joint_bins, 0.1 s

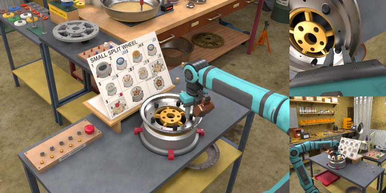R joints -9 -20 117 0 83 -168, 443 63 105, 0 0 -100, -4 -100 0, 25. Base. Camera -378 736 986, 70 -38 -60, -46 -89 2

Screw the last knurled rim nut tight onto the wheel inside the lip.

128 128 128 128 128 128 25 128 128 128
